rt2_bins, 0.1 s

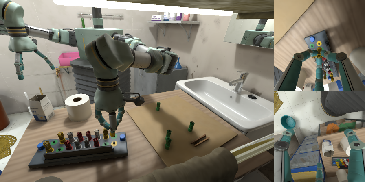R 449 -81 202, 0 0 -100, 0 100 0, 142, tips 0 -82 147, 71 41 147, -71 41 147. L 528 403 107, 0 0 -100, 75 66 0, 9, tips 0 12 145, 11 -6 146, -11 -7 146. Base. Camera 784 590 413, -81 -32 -48, -38 92 3

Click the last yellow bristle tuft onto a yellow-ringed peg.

0 128 128 128 128 128 128 0 128 128 128 128 128 128 128 128 128 127 128 124 128 128 128 222 128 128 128 128 128 128 128 128 128 128 128 128
